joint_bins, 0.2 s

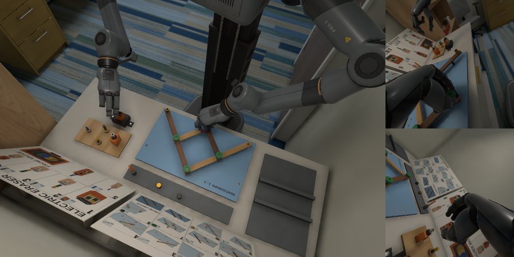R joints 18 62 -57 116 -9 -21 48, 533 -111 990, 46 11 -88, 58 72 39, 30, tips 17 23 123, 26 70 124, 6 70 124, -13 40 67. L joints 57 77 -122 122 -37 -23 104, 333 159 879, 0 0 -100, -69 73 0, 14, tips 17 -31 123, 25 -62 124, 6 -63 124, -13 -41 57. Torso joints 797. Base. Camera 748 364 1696, -40 -26 -88, -58 81 3

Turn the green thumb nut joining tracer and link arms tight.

128 128 128 128 128 128 128 81 128 128 128 128 128 128 128 128 128 128 128 128 124 131 143 115 106 174 115 0 128 130 129 128 127 128 128 127 129 128 127 127 128 128 128 128
